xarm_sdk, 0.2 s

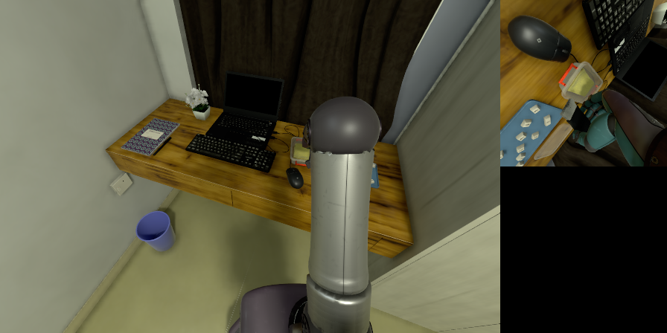R 670 -138 116, 32 -78 -53, 63 59 -50, 36, tips 16 22 124, 22 73 126, 4 72 125, -12 64 121, -28 68 110. Base. Camera 22 155 695, 68 1 -74, 1 -100 0
arm.set_servo_cartesian([670.3, -137.6, 116.4, -136.9, 43.5, 166.0])
arm.set_gripper_position(315)
arm.move_thumb(15.8, 21.8, 124.1)
arm.move_index(21.6, 72.6, 125.5)
arm.move_middle(3.8, 72.3, 124.8)
arm.move_ring(-12.4, 63.9, 121.4)
arm.move_little(-27.6, 68.5, 109.6)
base.move(0.0, 0.0, 0.0)

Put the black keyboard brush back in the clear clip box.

arm.set_servo_cartesian([695.6, -114.4, 106.5, -149.4, 29.3, 161.4])
arm.set_gripper_position(182)
arm.move_thumb(18.9, 58.8, 110.2)
arm.move_index(19.9, 49.6, 118.5)
arm.move_middle(4.2, 58.7, 120.2)
arm.move_ring(-12.5, 64.9, 121.6)
arm.move_little(-27.5, 68.4, 109.6)
